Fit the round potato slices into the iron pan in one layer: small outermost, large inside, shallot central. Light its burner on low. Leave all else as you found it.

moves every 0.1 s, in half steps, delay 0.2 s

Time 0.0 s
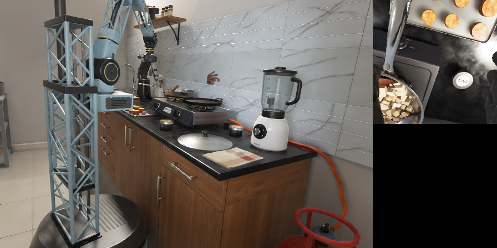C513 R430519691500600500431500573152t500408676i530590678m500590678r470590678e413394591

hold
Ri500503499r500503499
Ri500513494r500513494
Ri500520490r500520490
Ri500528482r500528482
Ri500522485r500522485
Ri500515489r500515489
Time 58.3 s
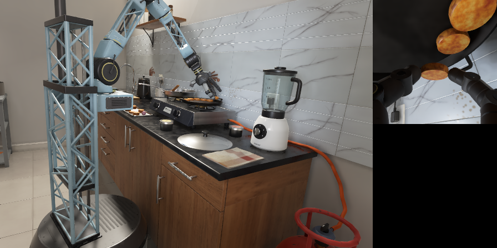C513 R548540637560580497527483595039t500468676i530603672m500530678r470603673e435403600

R500508500t500502500m500496499
R501518502t500499500m500499500
R501522502m500501500
hold
Rt500499500m500502500
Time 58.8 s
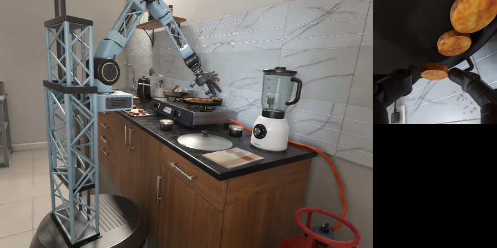C513 R548541637560580497527483595040t500467676i530603672m500530678r470603673e435404601

hold
Rt500495500i500507496m500505500r500507496
Rt500493500i500514491m500507500r500514491
Rt500494500i500516489r500515489
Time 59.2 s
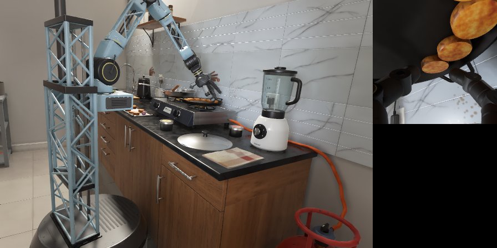C513 R548543637560580497527483595042t500466676i530603672m500532678r470603673e435405602

Ri500514490r500513490
R498492501t500499500i500509493m500501500r500509492
R494468501t500498500i500506495m500501500r500507495
R483438506m500501500
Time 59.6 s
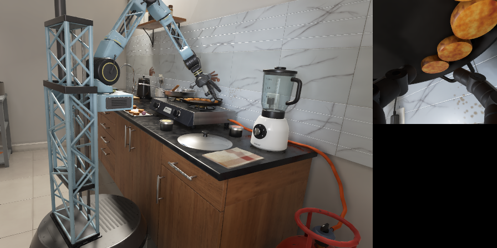C513 R548543637560580497527483595055t500460676i530619662m500538678r470617663e435405602

R459412517500498500500i500503497
R432406530498494501500
R407418542498492501500
R391434547497492504500
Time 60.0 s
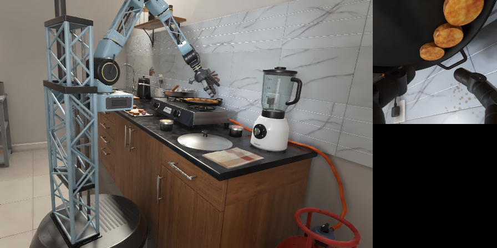C513 R544533639560580498527483595057t500459676i530622659m500539678r470624657e431400595

R381450547497492504500
R377458544497490504500
R373466540497490504500
R370470534495490504500
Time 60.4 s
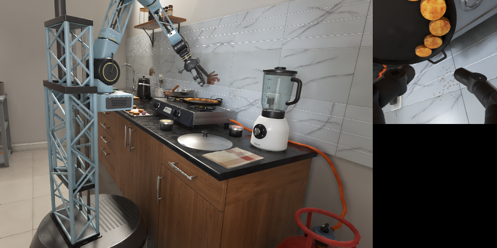C513 R524518647559580500521484596057t500459676i530622659m500539678r470624657e418392584

R369476531495490504500
R366478525495488504500
R365484519495488504500
R364488515497488504500
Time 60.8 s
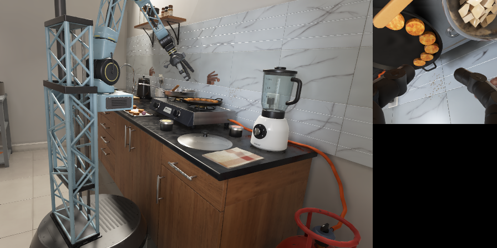C513 R499512654558581503514487598057t500458676i530622659m500539678r470624657e407389575

R362494512497488504500
R361498510495486504500
R362502507495486504500
R363508505495488504500
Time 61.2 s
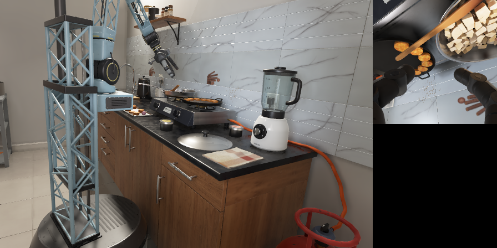C513 R472509657556582506506489599057t500458676i530622659m500539678r470624657e400386565

R363514505496488506500
R364522507494488505500
R364528511495488504500
R365538515495488504500
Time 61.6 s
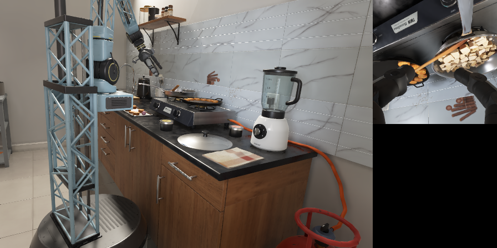C513 R445510658554584509497492600057t500458676i530622659m500539678r470624657e395386560

R372550518495488504500
R384566521495488504500
R407588528495488504500
R434610529495490504500
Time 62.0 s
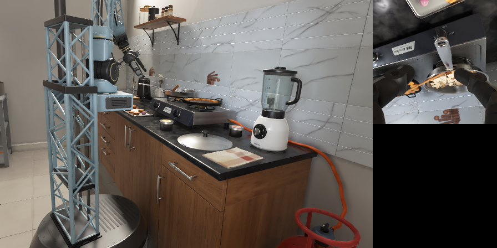C513 R419517661552585510489495599057t500458676i530622659m500539678r470624657e393386565

R470626530495490504500
R499632527497490504500
R524628524499492503500
R538618520499492503500
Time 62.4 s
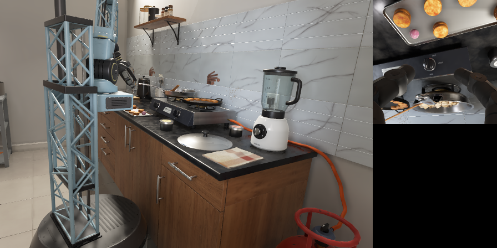C513 R405537667550586511482498598057t500458676i530622659m500539678r470624657e392391587

R541600516
R538580511501496502500
R530558508
R522538505
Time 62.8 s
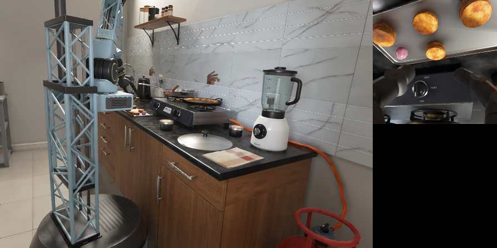C513 R411560671549586512477500597057t500458676i530622659m500539678r470624657e393400609

R512518503
hold
hold
R508518503t500501500i500503497m500499500
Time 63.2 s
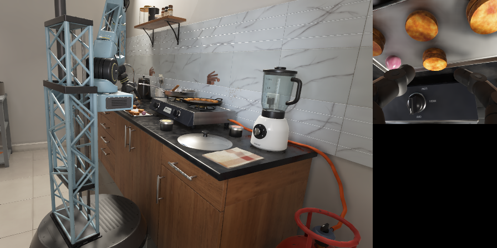C513 R415569672548587513477499597057t500458676i530622659m500539678r470624657e393405617

R519534507t500504500m500495500
R521542508t500508500m500492500
R519532507t500510500i500503497m500490500
R510518502t500505500m500495500
